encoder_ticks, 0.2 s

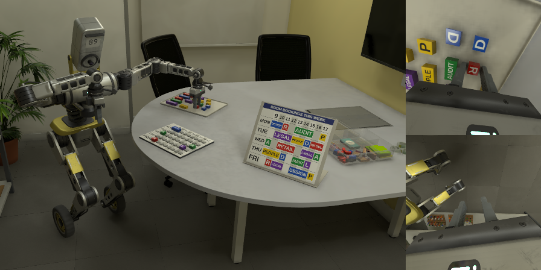R joints 115 36 -85 117 -63 97 8, 329 -98 172, 0 0 -100, 97 -25 0, 35. L joints 82 112 -85 87 -86 87 -11, 207 645 21, 0 0 -100, 24 -97 0, 33. Torso joints 224. Base. Camera 1829 -867 896, -64 63 -44, 68 73 4
3354,2452,1076,3376,1327,3154,2138,35,2976,3327,1078,3039,1064,3042,1918,33,224,0,0,2048

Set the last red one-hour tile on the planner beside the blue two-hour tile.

3354,2452,1076,3375,1327,3154,2138,35,2976,3327,1078,3039,1065,3042,1918,0,224,0,0,2048
